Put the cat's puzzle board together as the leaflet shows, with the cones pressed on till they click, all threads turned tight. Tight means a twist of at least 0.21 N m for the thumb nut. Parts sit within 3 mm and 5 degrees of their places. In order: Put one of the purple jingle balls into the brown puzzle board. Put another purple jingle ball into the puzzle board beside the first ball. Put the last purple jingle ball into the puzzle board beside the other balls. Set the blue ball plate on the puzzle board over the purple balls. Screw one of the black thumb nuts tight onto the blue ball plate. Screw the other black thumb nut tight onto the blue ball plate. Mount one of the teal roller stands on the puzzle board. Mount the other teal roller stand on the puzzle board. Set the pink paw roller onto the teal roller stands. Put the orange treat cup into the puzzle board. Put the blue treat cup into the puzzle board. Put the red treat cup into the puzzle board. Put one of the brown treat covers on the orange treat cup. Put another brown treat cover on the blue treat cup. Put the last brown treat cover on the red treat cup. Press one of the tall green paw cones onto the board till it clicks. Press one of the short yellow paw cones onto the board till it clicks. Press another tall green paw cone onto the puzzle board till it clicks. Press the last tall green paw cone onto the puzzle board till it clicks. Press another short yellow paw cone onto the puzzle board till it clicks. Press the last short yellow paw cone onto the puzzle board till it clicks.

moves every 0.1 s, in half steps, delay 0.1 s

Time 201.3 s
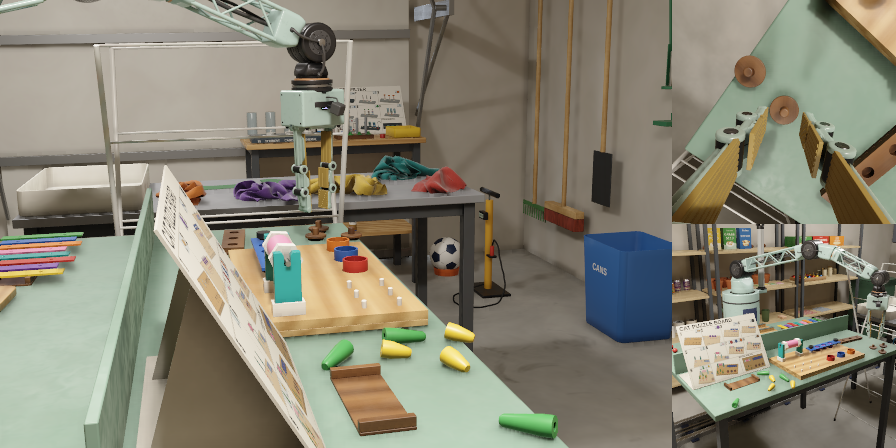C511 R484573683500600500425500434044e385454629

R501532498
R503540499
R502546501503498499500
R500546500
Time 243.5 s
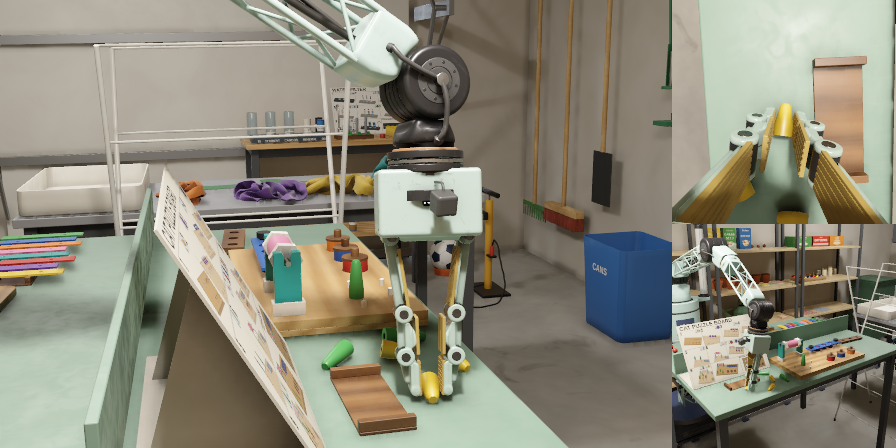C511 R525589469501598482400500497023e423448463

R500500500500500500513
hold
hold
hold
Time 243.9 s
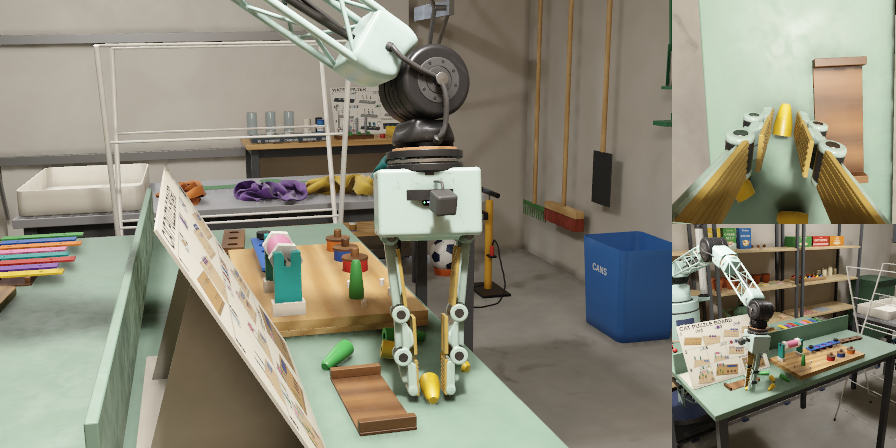C511 R525589469501598482400500497035e423448463

hold
hold
hold
hold
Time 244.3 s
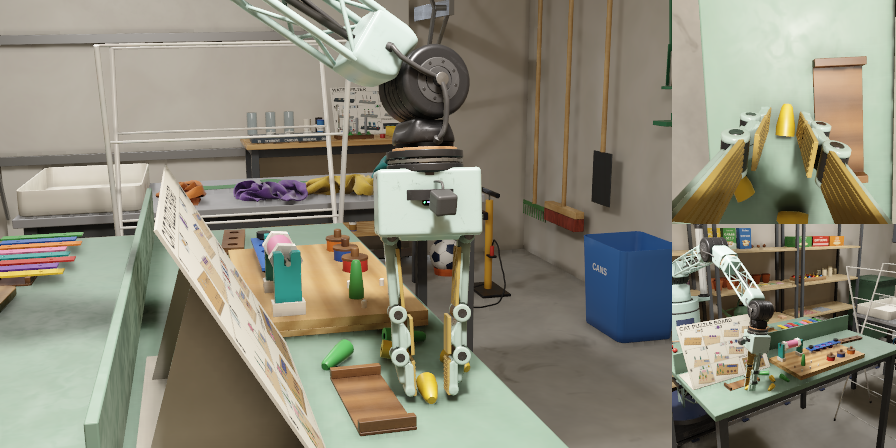C511 R525589469501598482400500497036e423448463

R499500497510500502500
R500500496523500503500
R499498491533498505500
R501496492537498505500
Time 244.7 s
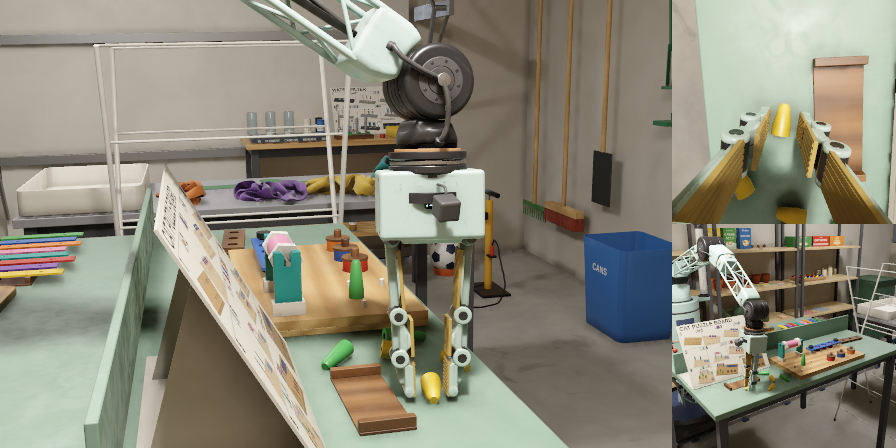C511 R525589468500600491400499497036e424447459

R501494492543498505500
R499492491548498505500
R500492489550498504500
R500494489552498505500
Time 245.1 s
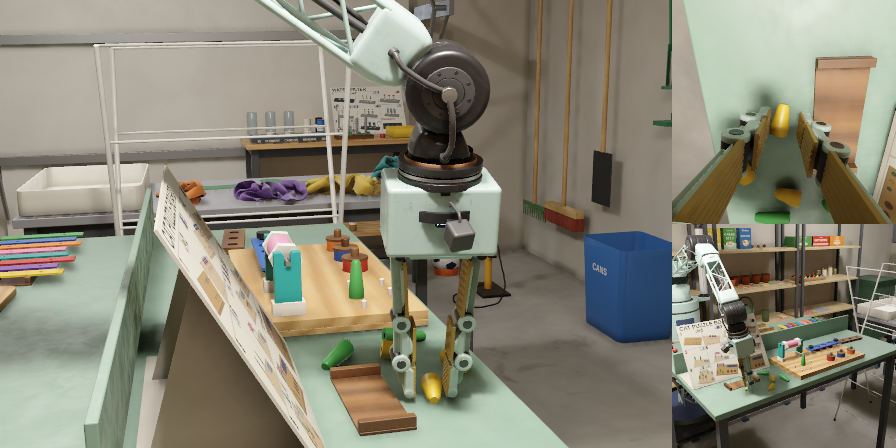C511 R525588467497598519400498495036e425445445

R502498490552498505500
R501502492552498505500
R501504492549498503500
R500504494544500503500
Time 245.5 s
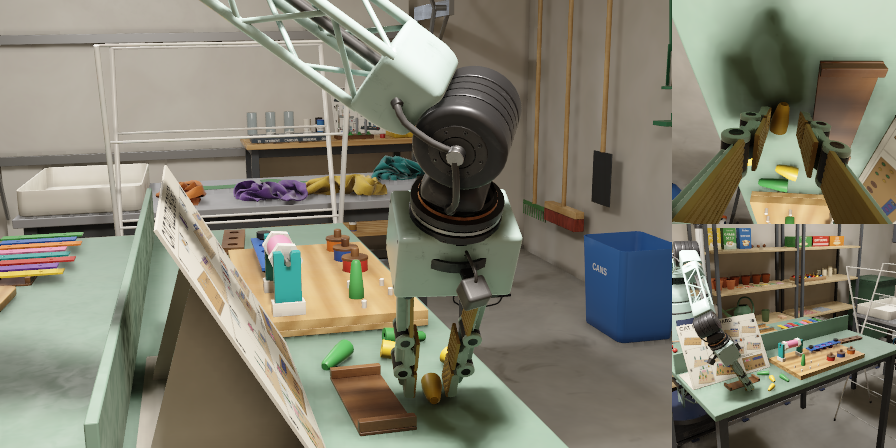C511 R525588465495586550400499492036e428452428

R500504494540500504500
R500506496534500501500
R502504496523500501500
R500502500511500500464
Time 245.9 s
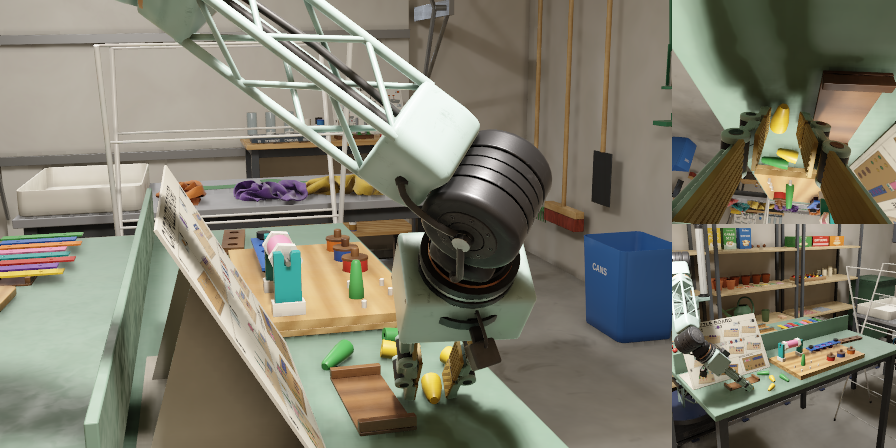C511 R525589464494573568400500492036e430464416

hold
hold
hold
hold
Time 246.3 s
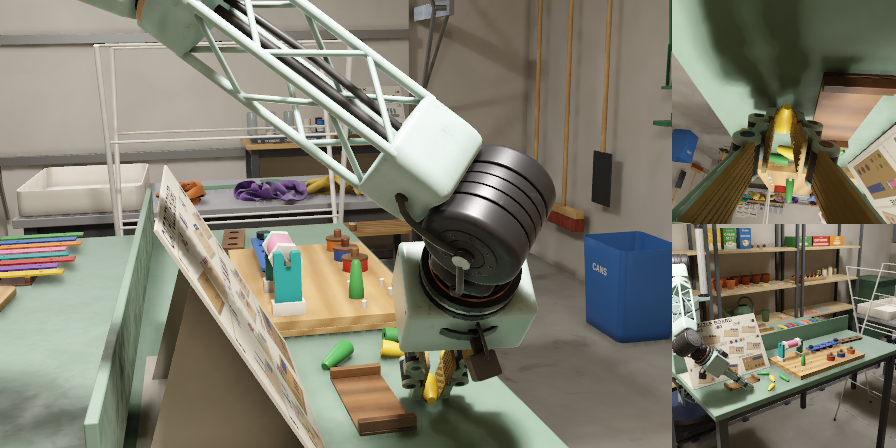C511 R525589464494571570400500492019e430466415

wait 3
R500486500
R497470501501502503500
R485456509499512513500
R474456521498526525500
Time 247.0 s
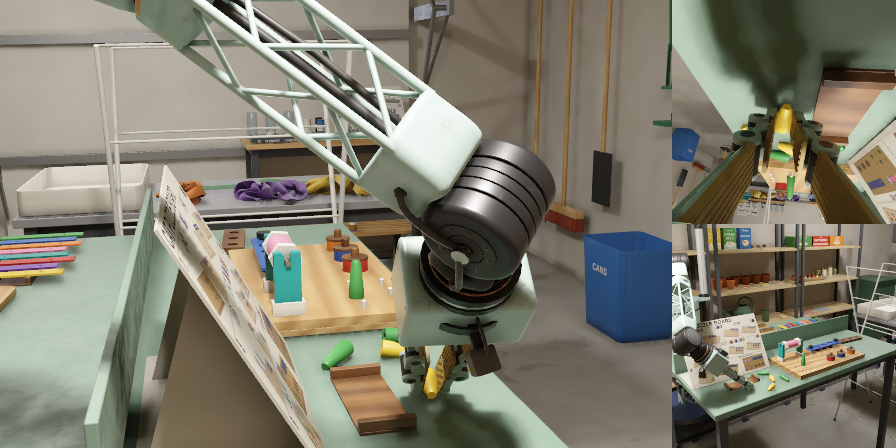C511 R525586464494570571400499493019e430464414

R459460535498538540500
R453466545499544549500
R455474561499548554500
R461480573498548556500
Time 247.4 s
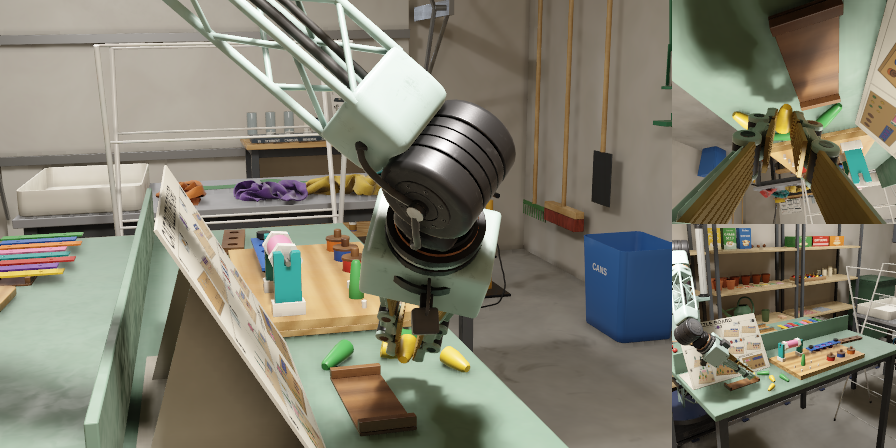C511 R517578471496569572405474519019e426449417

R471488568498548556500
R482492560500548556500
R489496558501548555500
R489498563501548555500
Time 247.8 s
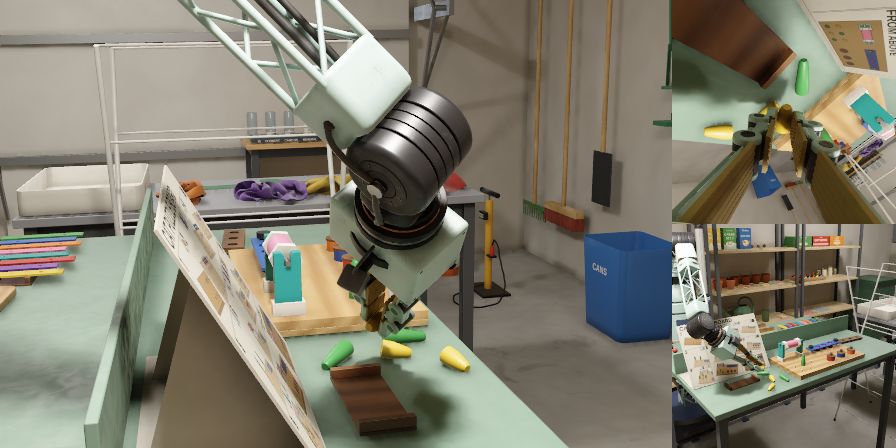C511 R511574485496567574436442549019e424442425

R489500567501548555500
R490500570500548556500
R493498573500548556500
R493500573501548555500
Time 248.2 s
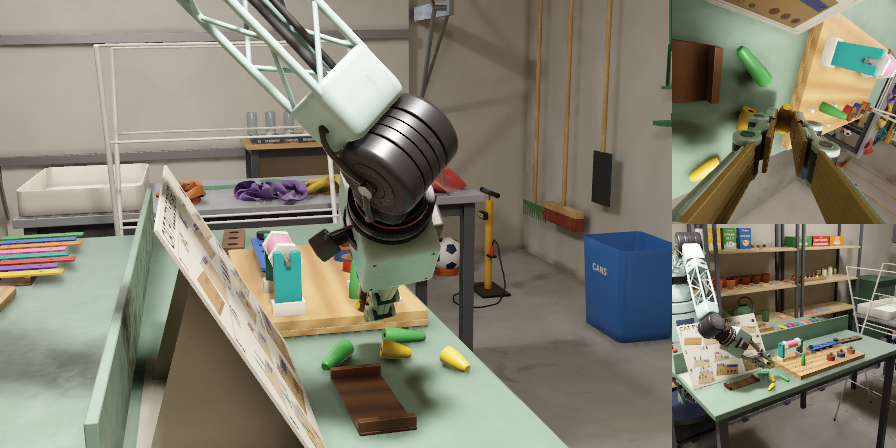C511 R510574499495564576485424563019e425442433

R494500571501548555500
R496500568502548557500
R498500562502546557500
R500500563502546557500
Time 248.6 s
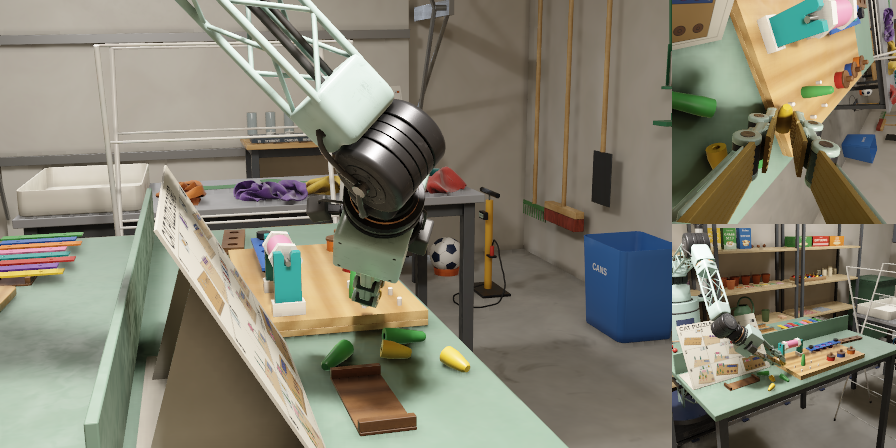C511 R509574514496562578538429559019e424443442

R506500570502546557500
R511502576502546557500
R520502578500544556500
R527504574502544557500
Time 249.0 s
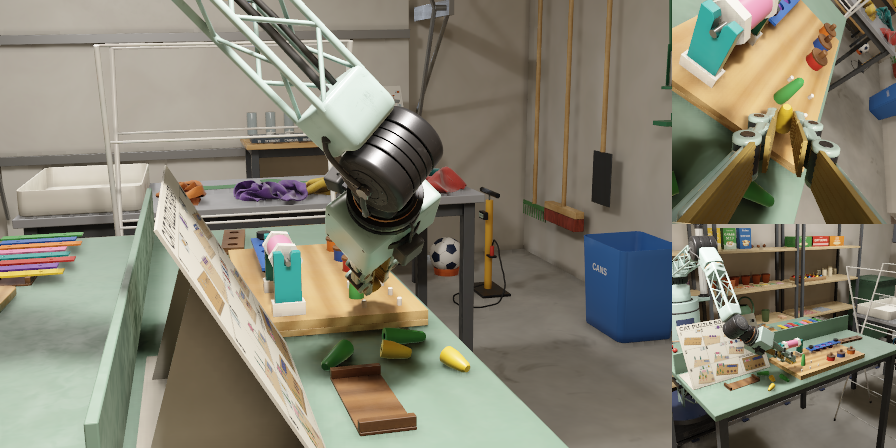C511 R510574529496559580581455538019e425447450

R532504570502544557500
R533506561503542551500
R522514540504530532500
R512522518503516514500
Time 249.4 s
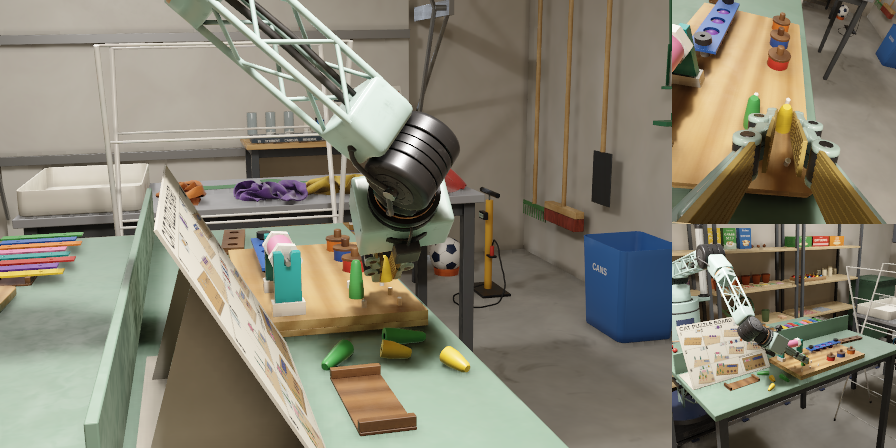C511 R517575543495558582599494510019e427457458

R504516502
hold
hold
R500500500
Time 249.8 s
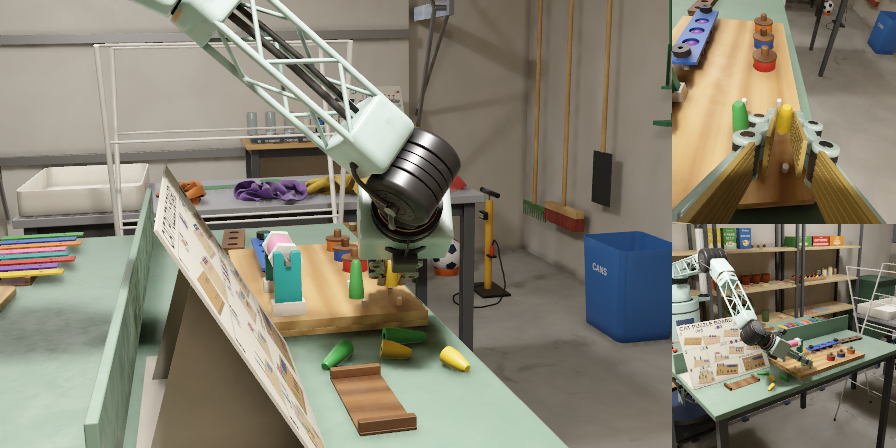C511 R518578545497556583600500503019e427461459

R500500500500500500500
R500500500
R500502500
R499506502
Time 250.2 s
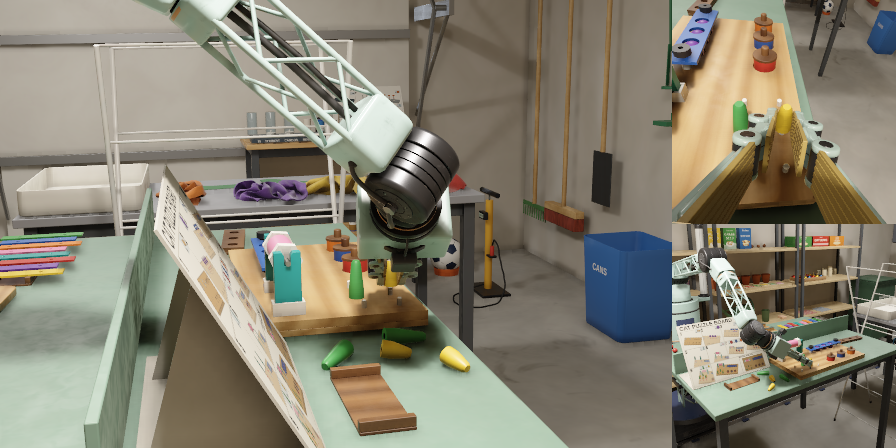C511 R518578545497556583600500503019e427460459

R499512502
R500518500503500499500
R502520501
R501520503
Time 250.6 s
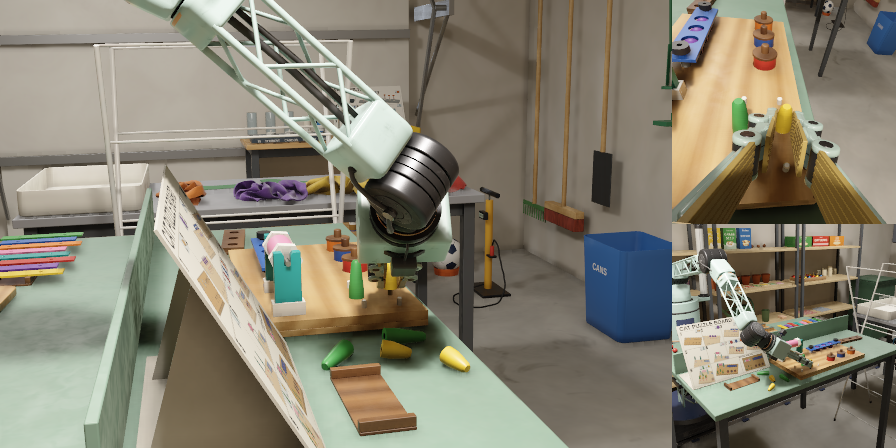C511 R518580546497556583600500503019e427462459

R498516504
R500518504498502499500
R500520506
hold
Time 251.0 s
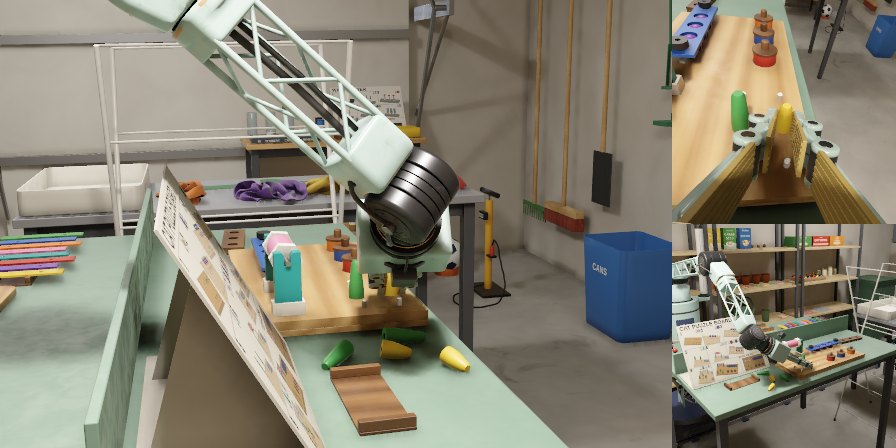C511 R518582546498554584600500503018e428465458

R500514506
R500508504
R500502504
R499496502
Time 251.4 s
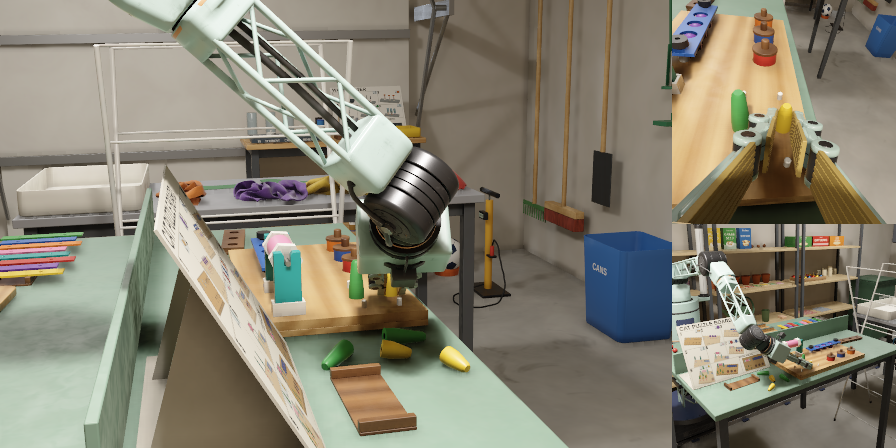C511 R518582545498555584600499503018e428464458

R499494502
hold
hold
R501494503502500501514
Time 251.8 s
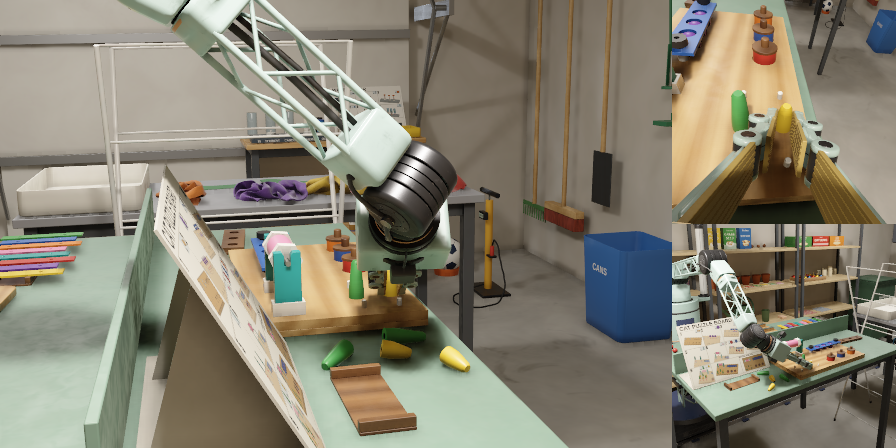C511 R518582545498556583600500503018e428463459

hold
hold
hold
hold
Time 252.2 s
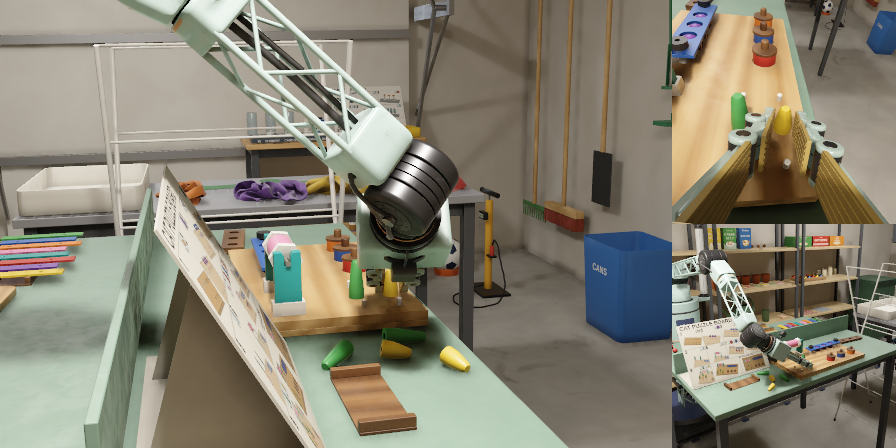C511 R518581546498556583600500503031e428463459

hold
hold
hold
R499492487
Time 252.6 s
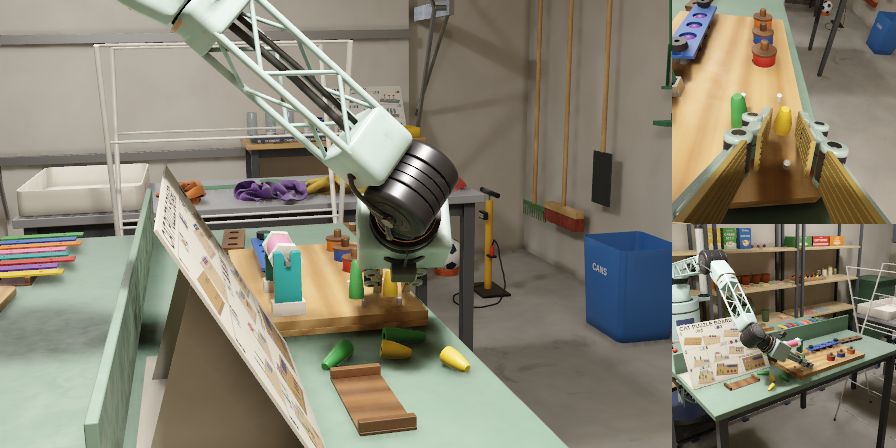C511 R518581546498555583600500503032e428463459

R501482472499498497512
R503476462490488483500
R502480464481476468500
R499484467471466460500
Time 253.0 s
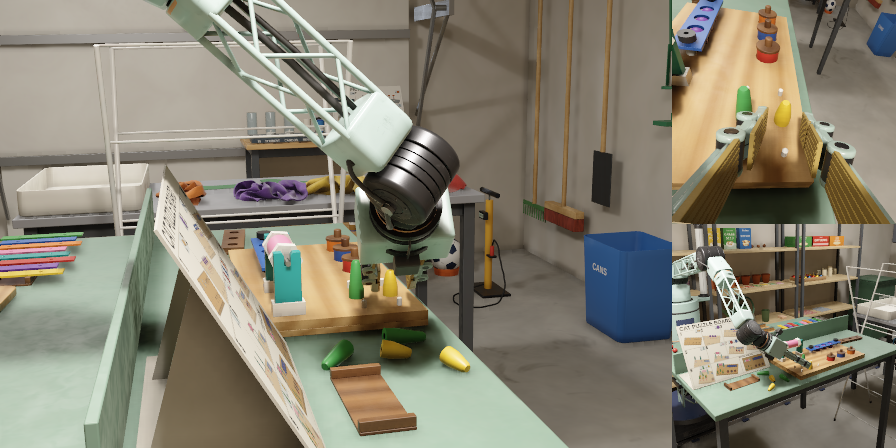C511 R519578540499559581599492508044e427458456

R499486467467460456500
R501484468465454455500
R499486467464452457500
R499488467462450460500
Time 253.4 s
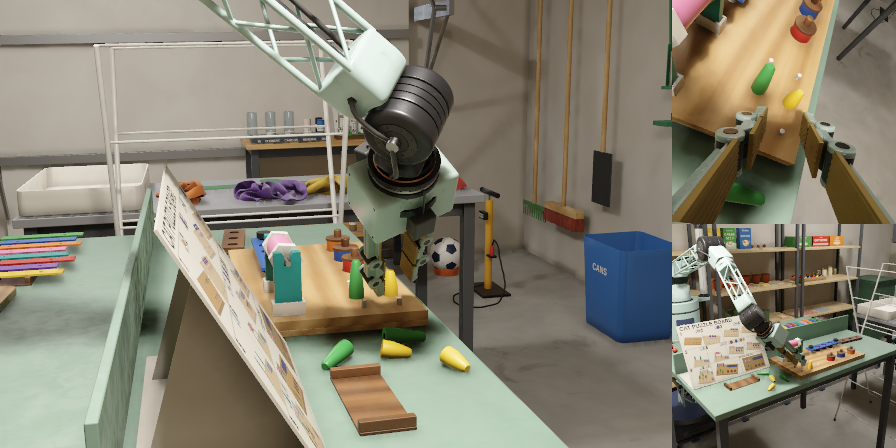C511 R518575533498575566586467540044e424447459

R498484469462448462500
R501484468460446466500
R501486468460444470500
R501486468461442475500
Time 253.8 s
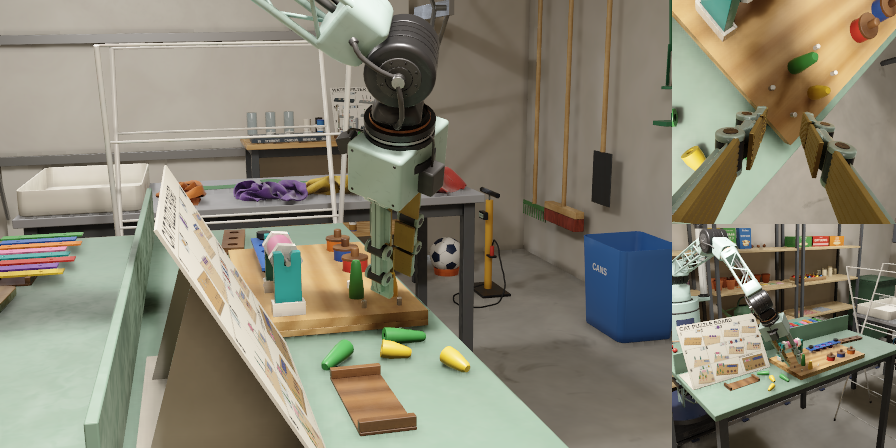C511 R518572525499590544554463576044e419438464

R500488470462440477500
R501486468462440482500
R500486470461440484500
R500490470462440488500
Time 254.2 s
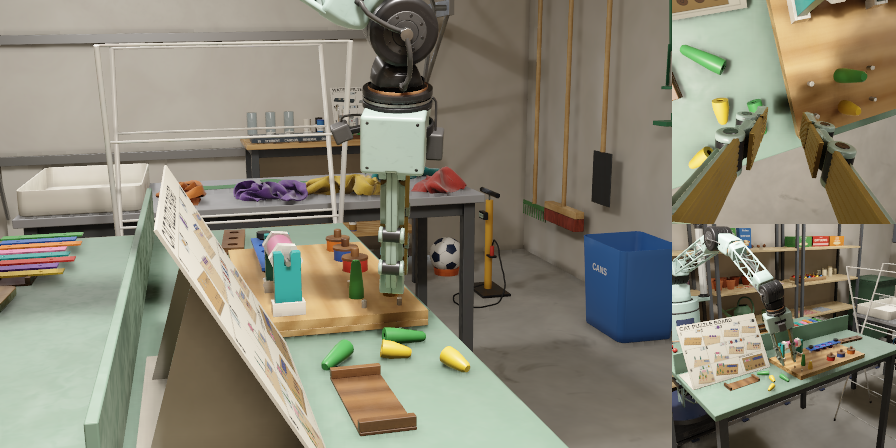C511 R518570519499598521511479597044e417435471

R499496476464444492500
R501514483474464495500
R500526489486486498500
R500520496
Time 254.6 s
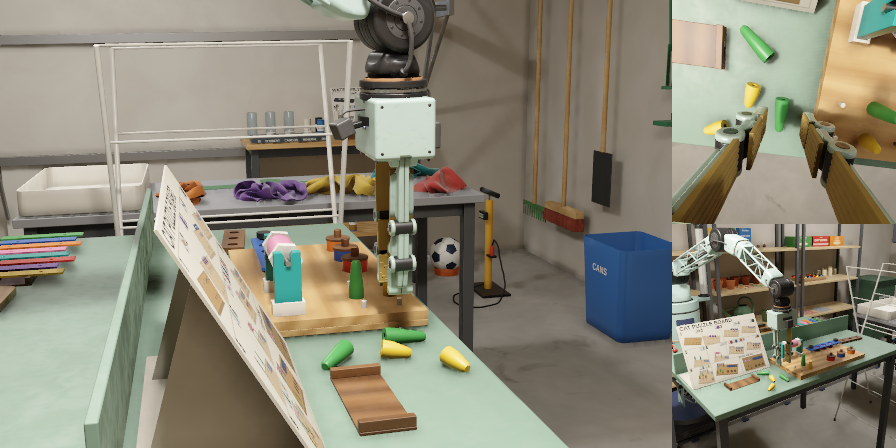C511 R517570514500600502479498598044e415437478

R500510500
hold
hold
R498512499500500500493
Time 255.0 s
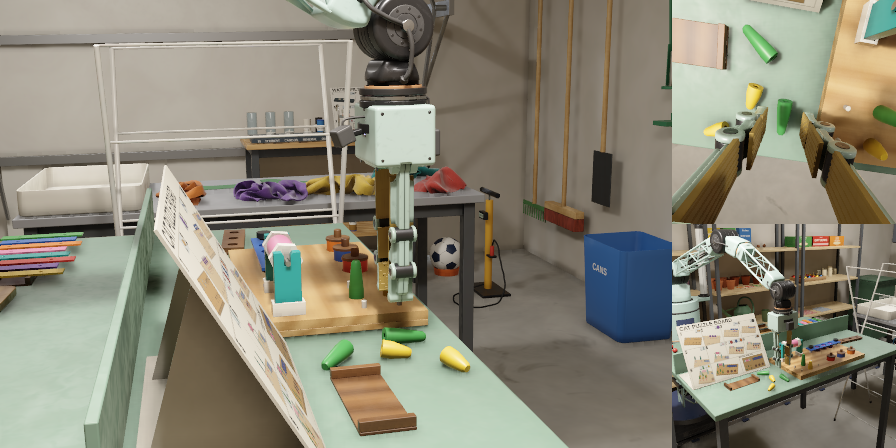C511 R517572514500600500478500598044e415439479

R498524499
R498542499
R498552499
R500556500500498500500
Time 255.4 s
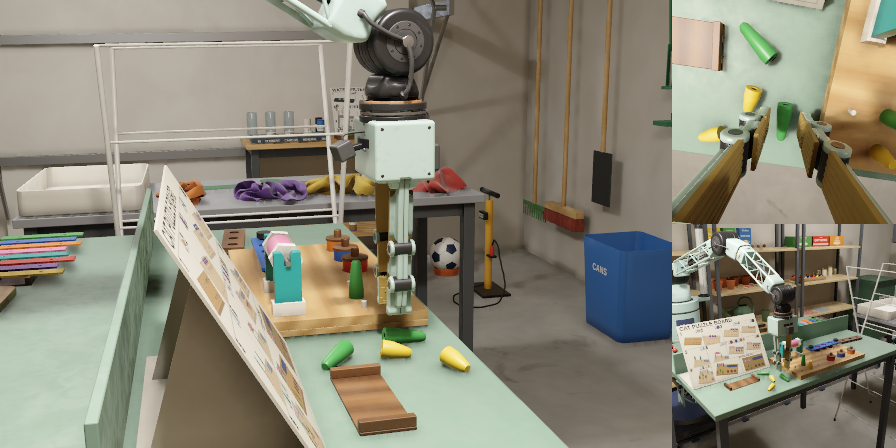C511 R517578513500600500478500598037e416441479

R500554500
R500542500
R500528500
R500516500
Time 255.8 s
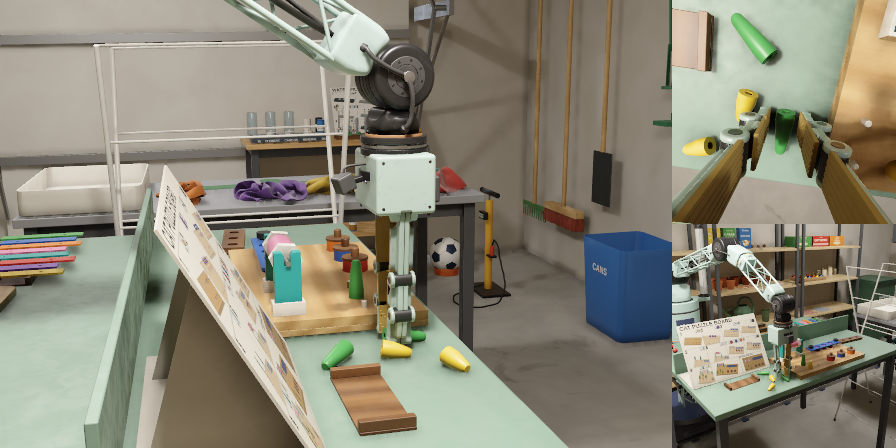C511 R517588513499600500477500597037e418448480

hold
hold
R500498500500500500463
hold
